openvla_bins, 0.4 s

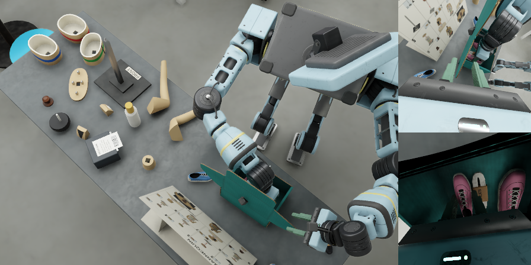R 237 250 1448, 18 52 83, -77 -45 45, 33. L 290 277 1194, -57 0 82, 42 -86 29, 36. Base. Camera 1456, -2 -42 -91

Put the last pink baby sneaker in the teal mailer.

128 127 127 128 128 128 107 128 128 128 128 128 128 83 128 128 128
